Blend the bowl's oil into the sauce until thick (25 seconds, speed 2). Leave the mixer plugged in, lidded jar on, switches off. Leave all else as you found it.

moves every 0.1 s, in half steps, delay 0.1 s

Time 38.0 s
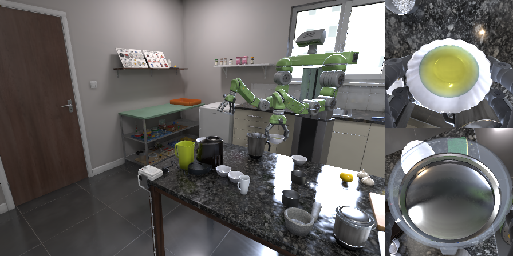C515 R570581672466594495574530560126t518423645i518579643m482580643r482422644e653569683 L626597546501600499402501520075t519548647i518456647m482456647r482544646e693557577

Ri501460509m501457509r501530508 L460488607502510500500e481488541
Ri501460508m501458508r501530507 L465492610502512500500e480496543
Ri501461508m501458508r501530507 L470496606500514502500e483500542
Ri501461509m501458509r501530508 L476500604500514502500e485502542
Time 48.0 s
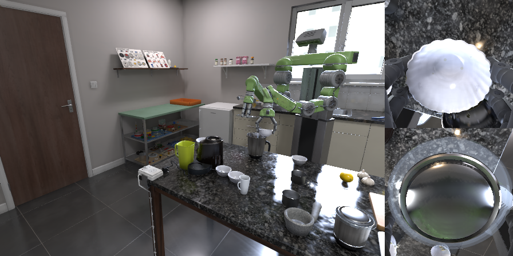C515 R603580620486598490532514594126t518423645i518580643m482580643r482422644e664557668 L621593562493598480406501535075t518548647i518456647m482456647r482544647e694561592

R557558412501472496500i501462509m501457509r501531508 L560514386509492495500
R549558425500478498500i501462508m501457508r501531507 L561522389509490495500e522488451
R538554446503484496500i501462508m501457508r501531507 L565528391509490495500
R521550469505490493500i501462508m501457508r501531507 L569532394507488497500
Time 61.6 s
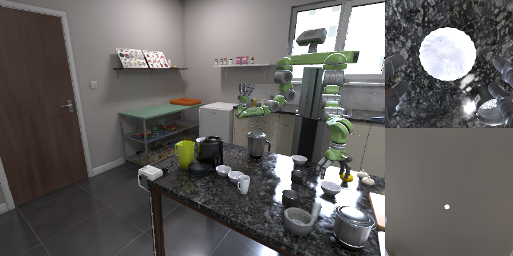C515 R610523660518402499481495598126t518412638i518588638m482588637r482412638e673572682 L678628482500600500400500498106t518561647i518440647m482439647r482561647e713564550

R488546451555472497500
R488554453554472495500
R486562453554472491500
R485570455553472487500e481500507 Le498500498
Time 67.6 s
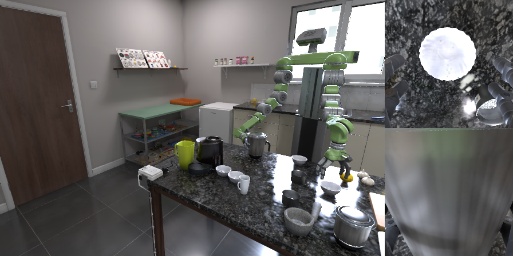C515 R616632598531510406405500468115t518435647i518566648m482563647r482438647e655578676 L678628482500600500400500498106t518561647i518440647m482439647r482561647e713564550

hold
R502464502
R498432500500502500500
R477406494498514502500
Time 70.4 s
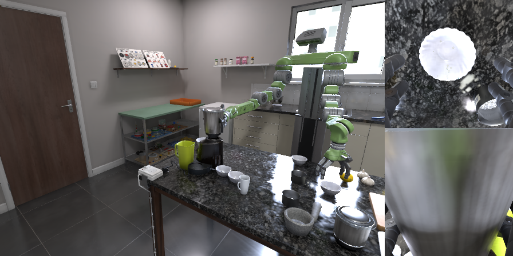C515 R533576561440510421420500560115t518435647i518566648m482563647r482438647e635550652 L678628481500600500400500498106t518561647i518440647m482439647r482561647e714565551

hold
R503492507
R503490509
hold
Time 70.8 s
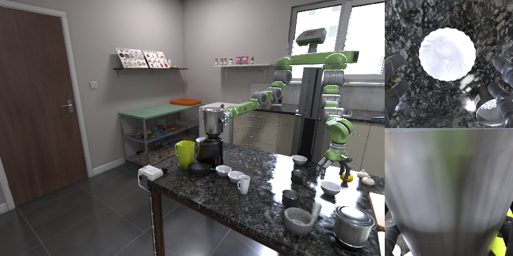C515 R533576562440510421420499561115t518435647i518566648m482563647r482438647e635550652 L678628481500600500400500498106t518561647i518440647m482439647r482561647e714565551

R505492505
R505494505
Ri500465503m500459500
hold
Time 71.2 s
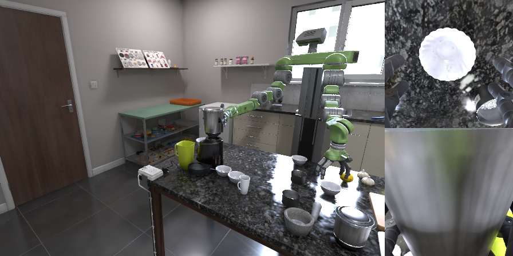C515 R533576562440510421420499561115t518435647i518566648m482563647r482438647e635549652 L678628482500600500400500498106t518561647i518440647m482439647r482561647e714565551

hold
hold
hold
hold
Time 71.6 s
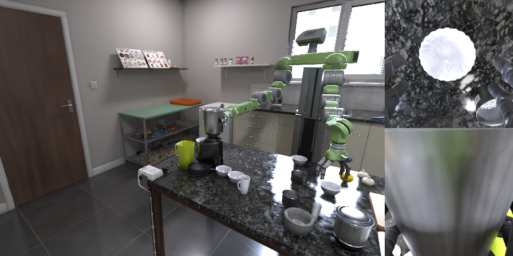C515 R533576562440510421420499561115t518435647i518566648m482563647r482438647e635550652 L678628481500600500400500498106t518561647i518440647m482439647r482561647e714565551

hold
hold
R504504503498500500500
R506516501
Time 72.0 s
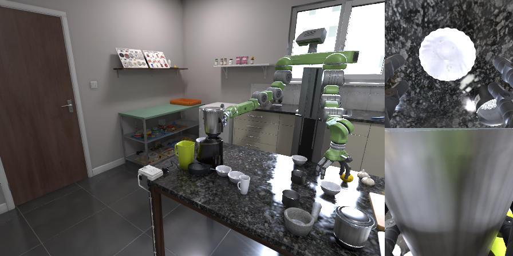C515 R533576562440510421420500561115t518435647i518566648m482563647r482438647e635550652 L678628482500600500400500498106t518561647i518440647m482439647r482561647e714565551

R506518503
R503508505
R503506505
R503506505
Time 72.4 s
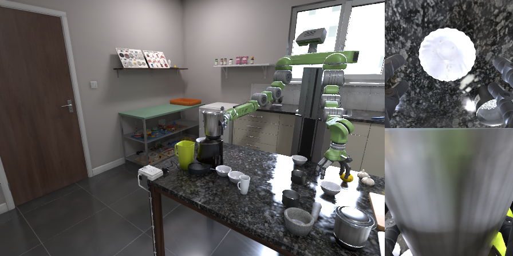C515 R533580561440510421420500560115t518435647i518566648m482563647r482438647e634552652 L678628481500600500400500498106t518561647i518440647m482439647r482561647e714565551

R505506505
R505504505
R503504505
R503502505
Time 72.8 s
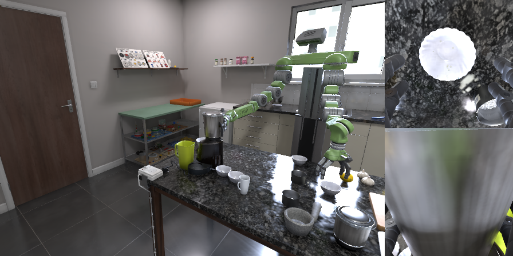C515 R533583561440510421420500560115t518435647i518566648m482563647r482438647e634554651 L678628482500600500400500498106t518561647i518440647m482439647r482561647e714565551

R503500505
R505502505
hold
R503502505500500498500
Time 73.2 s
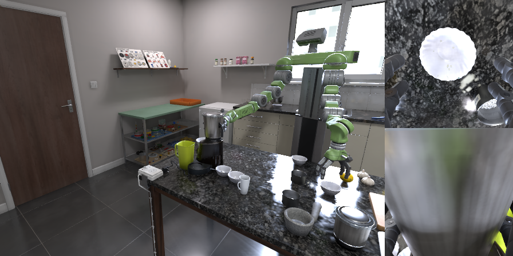C515 R533584561440509421420500560115t518435647i518566648m482563647r482438647e634554651 L678628482500600500400500498106t518561647i518440647m482439647r482561647e714565551

hold
hold
Ri499466503
hold
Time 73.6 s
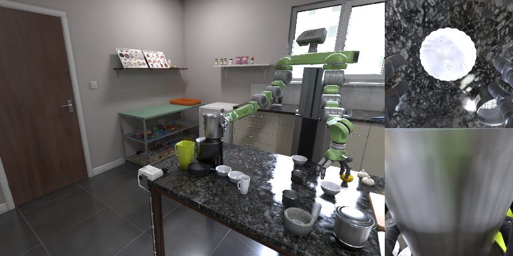C515 R534584561440510421420500560115t518435647i518566648m482563647r482438647e634554651 L678628482500600500400500498106t518561647i518440647m482439647r482561647e714564550

hold
hold
hold
hold
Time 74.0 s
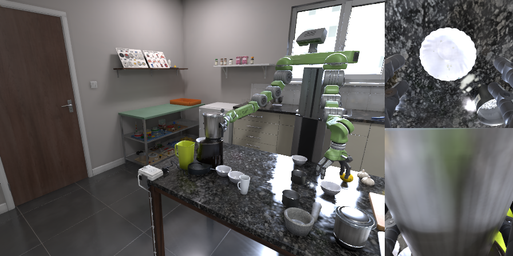C515 R534584561440510421420500560115t518435647i518566648m482563647r482438647e634554651 L678628482500600500400500498106t518561647i518440647m482439647r482561647e713565550

hold
Rt500524503i499468504m499461501r499536501
R501504504t500511502i500485503m500481502r500517502
Rt500499500i500500501m500500501r500500501
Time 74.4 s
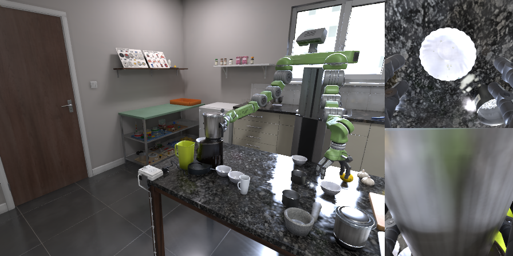C515 R534584561440510421420500560115t518435647i518566648m482563647r482438647e633554651 L678628482500600500400500498106t518561647i518440647m482439647r482561647e713564550

Ri500501500m500501500r500499500
Rt500499500i500501500m500502500r500499500
Rt500499500i500502500m500502500r500499500
Rt500498500i500503499m500503500r500498500
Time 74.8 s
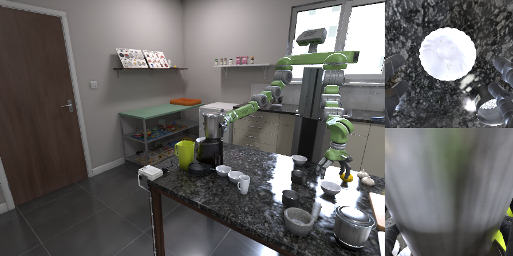C515 R533585561440510421420500560121t519432647i518568648m482566647r482435647e633554651 L678628482500600500400500498106t518561647i518440647m482439647r482561647e713565550

Rt500491499i500510496m500510499r500488499
Rt500485494i500516492m500515495r500484495
Rm500514494r500486494
R503496505t500493496i500508495
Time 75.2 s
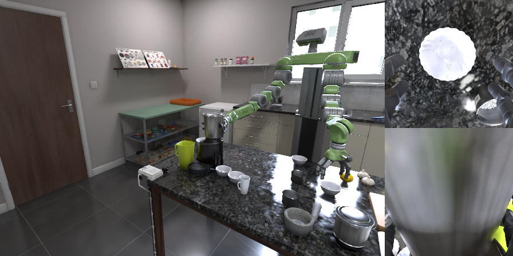C515 R533585561440510421420500560126t519420644i518579643m482577645r482423645e633554651 L678628482500600500400500498106t518561647i518440647m482439647r482561647e713565551

Rt500499499i500502499
Ri500499501r500498499
Ri500499501
hold
